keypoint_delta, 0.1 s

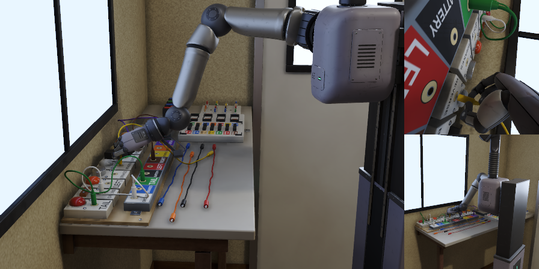R -234 497 1476, -62 66 43, -65 -13 -75, 1, tips 13 29 90, 15 47 92, 5 37 53, -8 36 47. Base. Camera 543, 0 28 96, 100 0 0

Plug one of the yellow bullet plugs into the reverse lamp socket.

R502507503494500492500500499t505524483i506477481m500500500r500499501 B500500500
